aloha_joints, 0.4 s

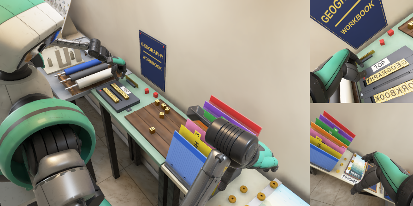R joints -8 64 53 120 75 -97 8, 380 -459 1093, 0 0 -100, 100 0 0, 96, tips 15 -12 123, 21 106 124, 4 106 125, -13 107 122, -28 104 102. L joints 47 81 -57 114 52 -50 46, 490 351 869, -1 0 -100, -100 -4 1, 4, tips 15 -33 124, 16 -59 125, 6 -43 74, -10 -40 66, -21 -39 59. Torso joints 256. Base. Camera 24 -621 1585, 44 63 -64, 82 -58 0
[0.828, 1.422, -0.991, 1.993, 0.903, -0.878, 0.799, 0.04, 0.015, -0.033, 0.124, 0.016, -0.059, 0.125, 0.006, -0.043, 0.074, -0.010, -0.040, 0.066, -0.021, -0.039, 0.059, -0.132, 1.110, 0.918, 2.096, 1.312, -1.692, 0.144, 1.00, 0.015, -0.012, 0.123, 0.021, 0.106, 0.124, 0.004, 0.106, 0.125, -0.013, 0.107, 0.122, -0.028, 0.104, 0.102, 0.256, 0.000, 0.000, 0.000]

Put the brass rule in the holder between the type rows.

[0.960, 1.213, -1.065, 1.734, 0.922, -0.894, 0.665, 0.05, 0.015, -0.032, 0.125, 0.016, -0.061, 0.125, 0.007, -0.043, 0.074, -0.010, -0.040, 0.066, -0.021, -0.039, 0.059, -0.130, 1.110, 0.921, 2.097, 1.314, -1.694, 0.145, 1.00, 0.015, -0.012, 0.123, 0.021, 0.106, 0.124, 0.004, 0.106, 0.125, -0.013, 0.107, 0.122, -0.028, 0.104, 0.102, 0.256, 0.000, 0.000, 0.000]
